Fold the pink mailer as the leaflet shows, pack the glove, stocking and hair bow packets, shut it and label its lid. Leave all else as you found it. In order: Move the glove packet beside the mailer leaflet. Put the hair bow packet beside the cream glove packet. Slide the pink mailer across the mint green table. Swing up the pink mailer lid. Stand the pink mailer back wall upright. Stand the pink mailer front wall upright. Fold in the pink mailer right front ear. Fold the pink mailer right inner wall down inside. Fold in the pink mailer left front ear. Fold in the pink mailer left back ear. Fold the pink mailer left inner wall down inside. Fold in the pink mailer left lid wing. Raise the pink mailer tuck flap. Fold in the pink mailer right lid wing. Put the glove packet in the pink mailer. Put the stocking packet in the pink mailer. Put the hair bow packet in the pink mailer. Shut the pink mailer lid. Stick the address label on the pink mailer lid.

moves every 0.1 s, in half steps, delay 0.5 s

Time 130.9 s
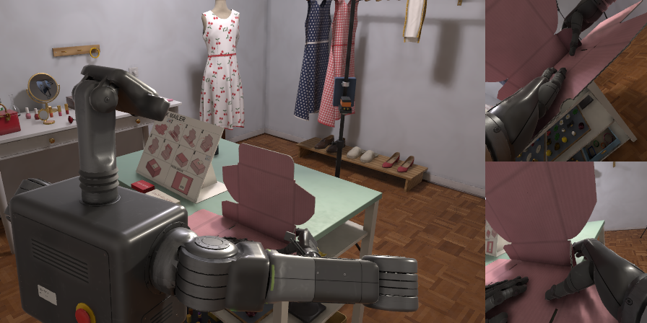C522 R536673508446553566559469574096t525491624i521604625m504604625r488605622l473600605e569618395 L492691501531593520421537451032t556396574i528356593m504344599r482353595l460377585e382652504

Ri501498501 L468428566468492492500i500499500m500494494r500502503
Rt474497495 L466428568468492492500i500499499m500496495
Rt476497495i502498500 L466428568468492492500
Rt477496496i502498501 L466430568470492492500
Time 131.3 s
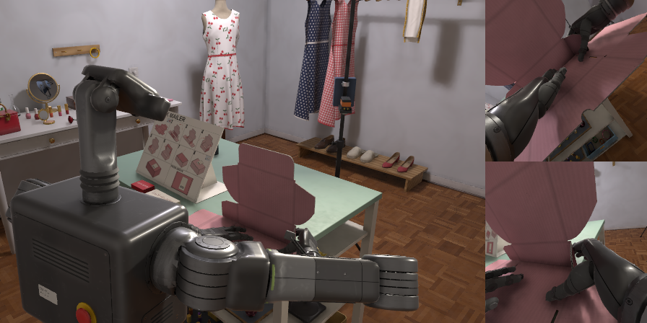C522 R535672508446552566560470574096t524490624i520604625m504604625r488605622l473600605e569618395 L490682504529595515421532448025t555396574i527357597m504355611r482353593l460377585e381645509

L468432566470492492500m500499499
Rt477497496 L476450548478494494500
Rt475497495 L490476520
L498496504
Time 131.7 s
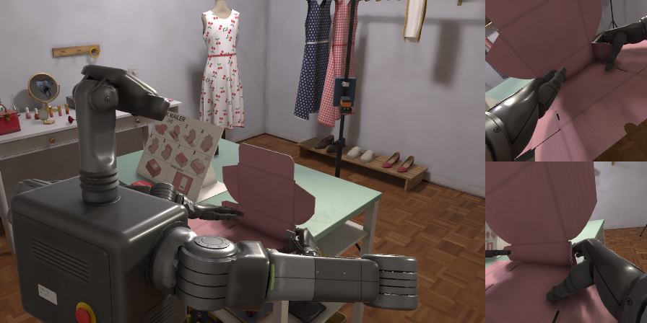C522 R535672508446552566561470574096t523489624i520604625m504604625r488605622l473600604e569618395 L484668516533594496425524438029t555396574i527357597m504348604r482355597l460377585e371632512

Rt478496496
hold
L500500498
Rt479496496 L500500498498500500500m500499499
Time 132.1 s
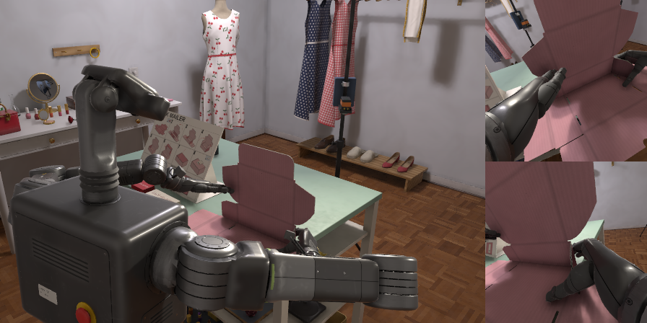C522 R535672508446552566560470574096t523489624i521603625m504604625r488605622l473600604e569618395 L478654528539590480430515431030t555396574i527357597m505347603r482355597l460377585e364623513

Rt480496496 Lm500499499
Rt480495496 L500502498
Rt481495496
Rt482495496
Rt483495496 L500498500
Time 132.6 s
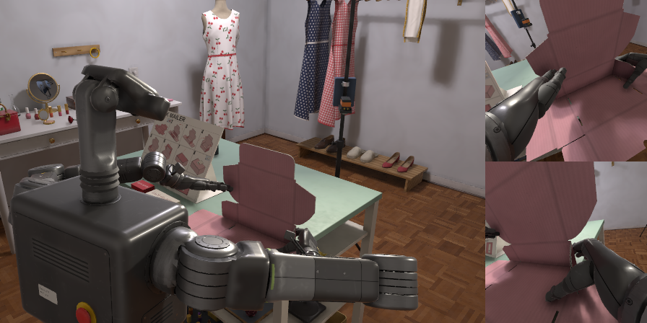C522 R536672508446552566560470574096t524489624i521604625m504604625r488605622l473601604e569618395 L478654529539590480430514430030t555396574i527357597m504347603r482355597l460377585e364623513

Rt484495497
hold
Rt485495497 Lt503501501i500501502
Rt487494497 Lt519519511i498509510m500506506r500502503l500500501
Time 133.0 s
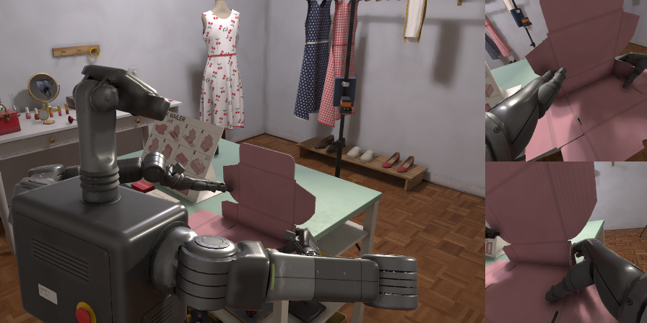C522 R536672508446552566560469574096t525489623i521604625m504604625r488605622l473601604e569618395 L478654529539590479430514430030t555396574i527357597m505346602r482355597l460377585e364623513

Rt488494497 Lt521547530i496523520m500518515r502511511l502503504
Lt499575543i495531522m499534520r504523518l505509510
Lt456589539i497522514m499536516r504530518l509515514
Lt441571520i498516508r503520511l509514512
Ri500498501 Lt459542503m500514503r502515506
Rt487493497 Lm500506500r501508503l503505503
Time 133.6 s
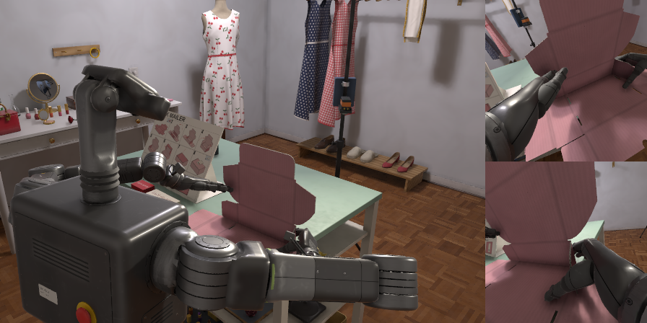C522 R536673508446553566560469574096t526489623i522604625m504604625r488605622l473601604e569618395 L478654529539590479430514430033t562401578i526359600m505348603r482355598l460377585e364623513

Ri499498501 Lt492506498
Lt495500500i500502501m500503500r500504501l501502502
Rt488492496 L494504512490500494500l501503502
L486510526478498486500r500502500l501502501
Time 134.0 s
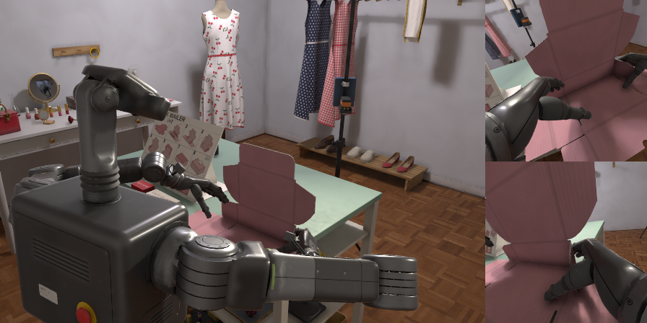C522 R536673508446553566560468574096t527489623i522604625m504604625r488605622l473601604e569618395 L478654529539590479430514430092t536495626i522390622m504388625r487385619l469391599e364623513

Rt489493497 L482514538470496480500t499499500l500499500
Rt489495498 L482514540468496478500
Rt487496498 L482516544466496478500l500499500
Rt486497498 L482520544468496480500
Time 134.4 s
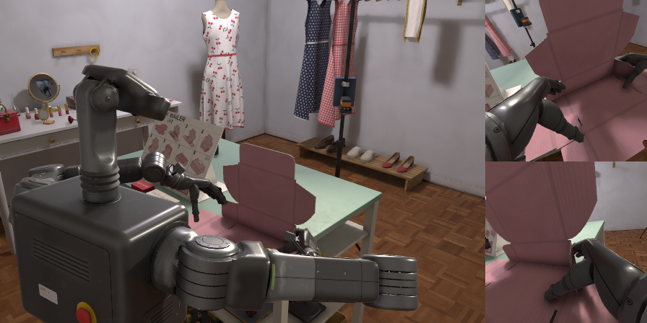C522 R536673508446553566559468574096t527489623i521604625m504604625r488605622l473601604e569618395 L478654529539590479430514430096t516512623i521394624m504394625r488394622l472396602e364623513

Rt485497499 L486522540468496480500e502526492
Rt485498499i501499500 L492526534470496480500
Rt484499499 L504532526480496486500
Rt483500499 L514538520490498494500
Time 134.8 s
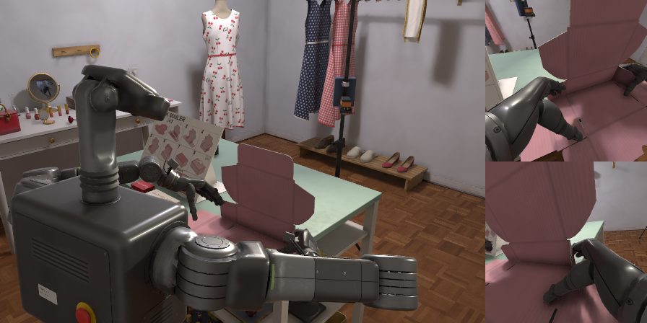C522 R536673508447553566560468574096t528486622i521604625m504604625r488605622l472602604e569618395 L475656534549579464432509427096t515510624i521396625m504396625r488396622l472397603e360624511

L528532522498500498500
Rt482500499i501500500 L538522532
Rt481499498 L548510534
L554502532
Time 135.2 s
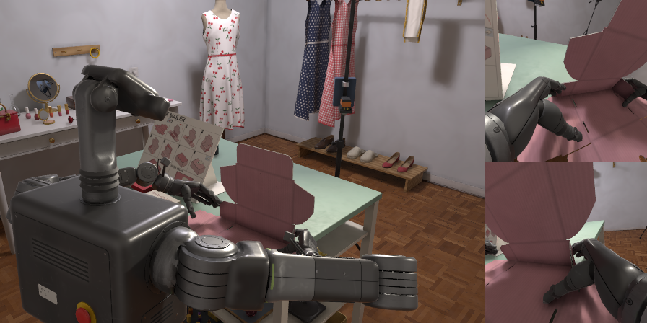C522 R535673508446553566559469574096t528486622i521603625m504604625r488605622l472602604e569618395 L473660542561561449435501424096t515510623i521396625m504396625r488396622l472398603e360630509

L560498522
Rt482500499 L564498510500502500500
L558498496500514500500i500497499
Rt482501499 L550500488502528502500
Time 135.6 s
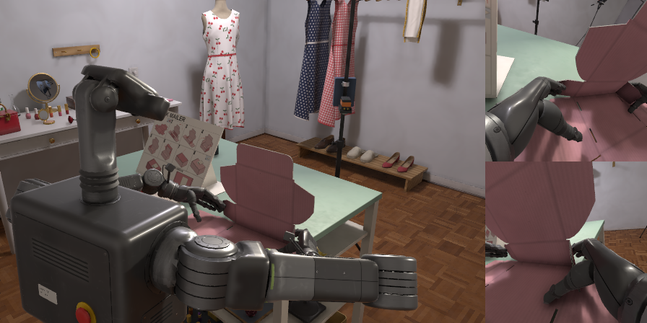C522 R535673508446553566560469574096t527486622i521604625m504604625r488605622l472602604e569618395 L478667548563557447436500424096t515510623i521396625m504396626r488396622l472398603e368636510

Rt481501499 L542498478502534500500
L536498470500536500500i501499500e570488506
Ri501498501 L514498484500516500500e528492504
L488498508500490500500e476498502
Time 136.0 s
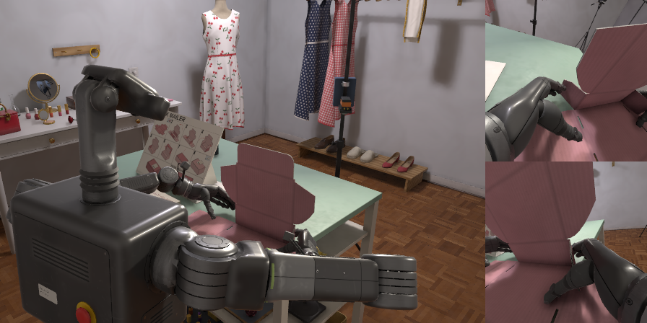C522 R535673508446553566560469574096t527486622i521604625m504604625r488605622l472602604e569618395 L490667553562557447435500424096t515510623i521397625m504396626r488396622l472398603e382637513

Rt480500499 L468498520500472500500
L462500518500468500500
L460498508500474500500i500501501
Rt480500498i500498500 L456498504500480500500
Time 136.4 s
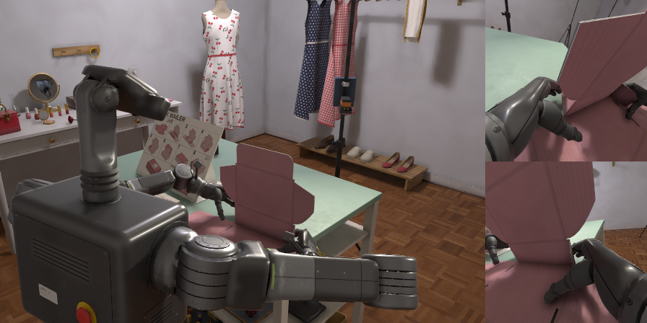C522 R535673508446553566560469574096t527487622i521604625m504604625r488605622l472602604e569618395 L498667548549557435420500440096t515510623i521395624m504396626r488396622l472398603e397637514

L452496500
Rt479500499 L450496498500496500500
Rt478499499 L462496498i500499500
Ri500501500
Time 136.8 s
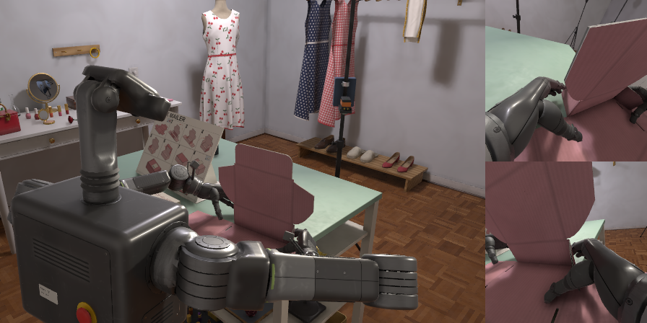C522 R535673508446553565560470574096t526487622i522604625m504604625r488605622l472602604e569618395 L494667551557558442429500430096t515510623i521394624m504396626r488396622l472398603e389637514

Rt478501498 L498498496
Rt477501498 L502498498
Rt478501498
hold
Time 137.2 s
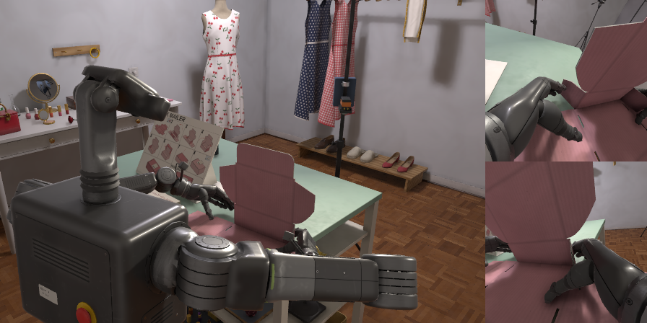C522 R535673508446553565560470574096t526487621i521602625m504604625r488605622l472602604e569618396 L485667552562558447436500424096t515510623i521397625m504396626r488396622l472398603e377636512

hold
Ri500498500 L502496500
hold
Ri500498500
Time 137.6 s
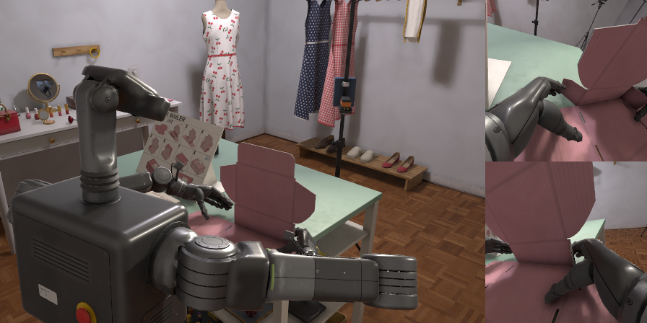C522 R535673508445553565560470574096t525487622i521605624m504604625r488605622l472602604e569618395 L483667551563558447436500423096t515510623i521396625m504396626r488396622l472398603e375636512

Ri500497501 L500498500
Ri500495502
Ri500493502
Ri500492502 L494488488504500502500
Ri500493502 L478462460516500510500
Ri500494501 L462440434526498516500
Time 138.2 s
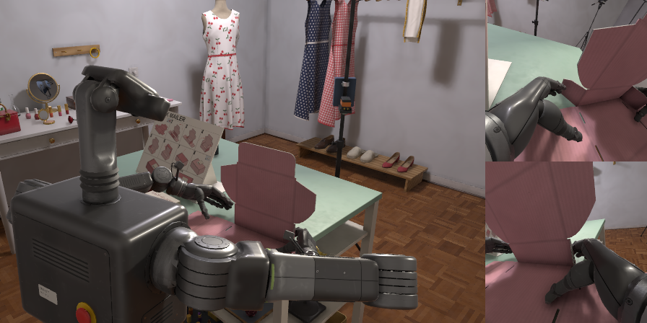C522 R535673508445553565560470574096t525487622i521603624m504604625r488605622l472602604e569618395 L483667552563558447436500424096t515510623i521396625m504396626r488396622l472398603e375636512

Rt479502499i500494501 L456434422530498518500
Ri500493501 L462444422530498516500
L478460424532500510500
L490476422534500504500
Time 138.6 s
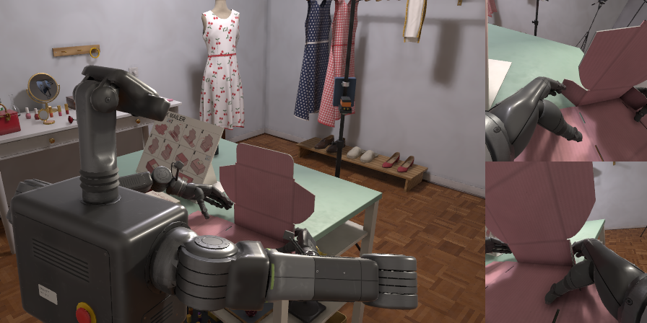C522 R535673508446553565560470574096t525486622i521599626m504604625r488605622l472602604e569618396 L483666551562558448436500424096t515510623i521396625m504396626r488396622l472398603e374636512

Ri501494501 L500490422536500498500
L506498424538500496500
L510502426540500496500
L510502426540498496500e504540488
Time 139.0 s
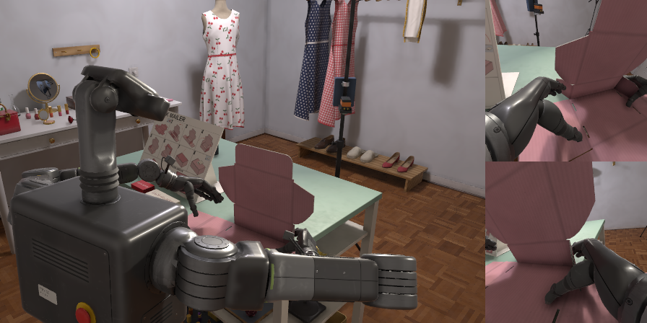C522 R535673508446553565560470574096t525487622i520596626m504604625r488605622l472602604e569618396 L474655538556574462436508423096t515510623i521396625m504396626r488396622l472398603e358623511

L510502426538498494500
L510502428538500494500
L510504430540500496500
L510506428540498496500
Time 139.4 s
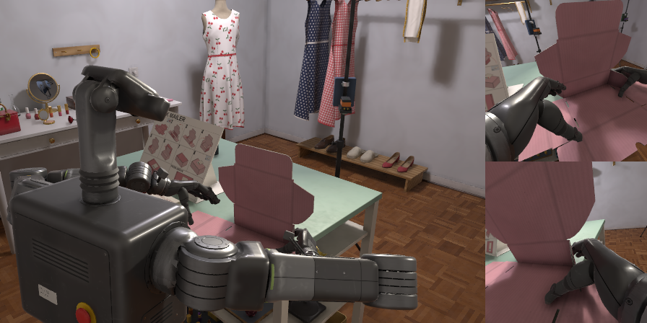C522 R535673508446553565560470574096t525486622i521595626m504604625r488605622l472602604e569618396 L473653523555581482437527427096t515510623i521396625m504396626r488396622l472398603e353623507

Ri500495501 L510512428538498496500
L514526436538498494500
L518548452536496490500e526578454
Rt478501498 L522566466532492488500e520574446
